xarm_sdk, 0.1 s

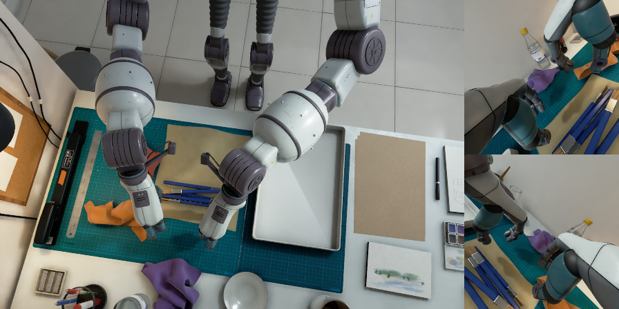R 830 -131 91, 0 -1 -100, 96 28 0, 42, tips 21 27 153, 30 89 155, 6 89 154. L 834 28 55, 0 1 -100, -95 30 1, 42, tips 21 -27 153, 30 -89 155, 6 -89 154. Base. Camera 924 78 1038, -29 -3 -96, -14 99 1
right.set_servo_cartesian([829.8, -131.0, 90.9, 180.0, 0.5, 106.1])
right.set_gripper_position(300)
right.move_thumb(21.3, 26.7, 153.2)
right.move_index(29.7, 88.9, 154.7)
right.move_middle(5.9, 89.4, 154.3)
left.set_servo_cartesian([834.2, 28.3, 54.7, 179.6, 0.5, -107.5])
left.set_gripper_position(298)
left.move_thumb(21.2, -26.8, 153.0)
left.move_index(29.8, -89.2, 154.7)
left.move_middle(6.0, -88.8, 154.1)
base.move(0.0, 0.0, 0.0)

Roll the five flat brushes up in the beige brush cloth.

right.set_servo_cartesian([835.3, -120.1, 51.9, 180.0, 0.5, 107.6])
right.set_gripper_position(303)
right.move_thumb(21.5, 26.4, 153.2)
right.move_index(29.6, 89.5, 153.9)
right.move_middle(5.9, 90.1, 154.5)
left.set_servo_cartesian([835.3, 27.4, 52.7, 179.6, 0.5, -108.0])
left.set_gripper_position(299)
left.move_thumb(21.1, -26.7, 153.0)
left.move_index(29.8, -89.5, 154.5)
left.move_middle(6.0, -89.0, 154.2)
base.move(0.1, 0.1, 0.0)
